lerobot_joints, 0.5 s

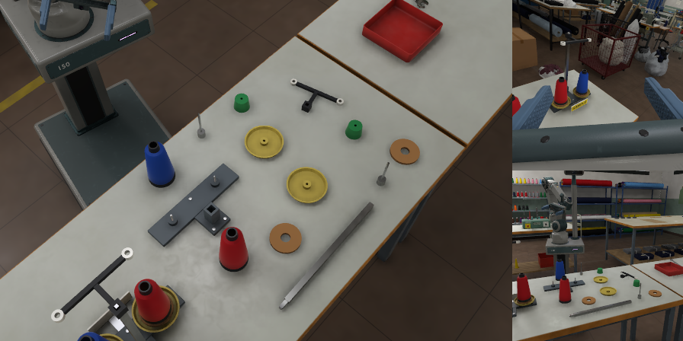R joints -49 -19 -25 143 -106 66 -71, 456 -56 470, 80 -57 -15, -52 -81 27, 110. Torso joints 536. Base. Camera 1317 -227 1264, -42 30 -86, 57 82 0
{"j1.pos": -49.1, "j2.pos": -19.1, "j3.pos": -25.1, "j4.pos": 143.2, "j5.pos": -106.2, "j6.pos": 65.7, "j7.pos": -71.0, "grip.pos": 100, "t1.pos": 536.4, "forward.pos": 0.0, "left.pos": 0.0, "turn_left.pos": 0.0}

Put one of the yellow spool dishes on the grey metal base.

{"j1.pos": -49.2, "j2.pos": -18.9, "j3.pos": -24.9, "j4.pos": 143.1, "j5.pos": -106.0, "j6.pos": 65.9, "j7.pos": -70.9, "grip.pos": 100, "t1.pos": 536.4, "forward.pos": 70.2, "left.pos": 7.4, "turn_left.pos": 12.4}
